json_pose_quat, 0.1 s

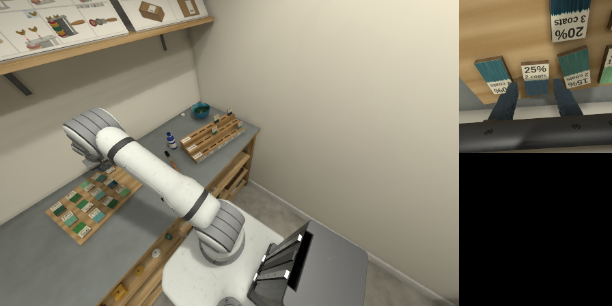R 790 71 892, 34 0 -94, 2 100 0, 48. Base. Camera -33 87 1574, 37 -53 -76, -82 -57 0
{"arm": {"position": [0.790, 0.071, 0.892], "rotation": [0.174, 0.008, 0.985, -0.001], "gripper": 0.048}, "base": [0.000, 0.000, 0.000]}

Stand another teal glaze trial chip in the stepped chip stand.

{"arm": {"position": [0.793, 0.072, 0.876], "rotation": [0.175, 0.012, 0.985, -0.001]}}
